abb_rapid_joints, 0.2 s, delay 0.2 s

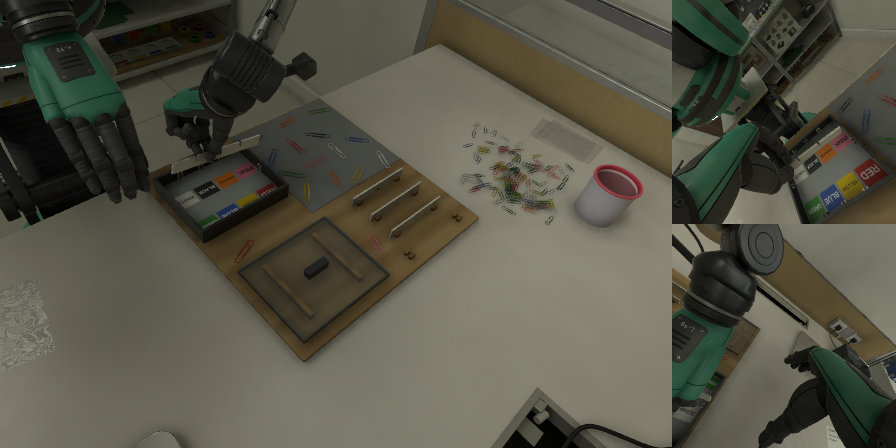R joints 115 28 -85 125 -112 97 -86, 431 9 207, 0 0 -100, 100 0 0, 96, tips 15 -12 123, 21 106 124, 4 106 125, -13 107 122, -28 104 102. L joints -52 137 59 106 138 -90 -131, 390 147 118, 0 -12 -99, 100 1 0, 0, tips 16 -40 124, 21 -54 123, 4 -54 122, -10 -40 66, -21 -39 59. Torso joints 163. Camera 892 -104 609, -43 49 -75, 64 76 13
T_ROB_R: MoveAbsJ [114.9,28.4,-84.8,125.1,-112.5,96.7,-85.6], vmax, fine, tool0;
T_ROB_R: g_MoveTo 96.0;
T_ROB_R: Set_thumb [14.9,-12.0,123.1];
T_ROB_R: Set_index [21.1,105.6,124.2];
T_ROB_R: Set_middle [3.9,106.3,125.3];
T_ROB_R: Set_ring [-12.6,106.7,121.6];
T_ROB_R: Set_little [-28.2,104.3,102.2];
T_ROB_L: MoveAbsJ [-51.7,137.5,58.7,105.6,137.9,-90.1,-131.0], vmax, fine, tool0;
T_ROB_L: g_MoveTo 0.0;
T_ROB_L: Set_thumb [15.5,-40.0,123.8];
T_ROB_L: Set_index [20.7,-54.5,122.9];
T_ROB_L: Set_middle [4.2,-53.8,122.0];
T_ROB_L: Set_ring [-10.1,-39.8,65.9];
T_ROB_L: Set_little [-21.1,-38.8,59.4];
Set_torso [163.1];

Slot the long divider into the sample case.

T_ROB_L: MoveAbsJ [-55.3,138.4,56.8,105.5,135.3,-86.4,-132.3], vmax, fine, tool0;
T_ROB_L: Set_thumb [16.5,-46.6,121.7];
T_ROB_L: Set_index [21.0,-50.4,121.7];
T_ROB_L: Set_middle [4.4,-50.9,120.5];
T_ROB_L: Set_ring [-10.2,-40.0,66.2];
T_ROB_L: Set_little [-21.2,-38.9,59.8];
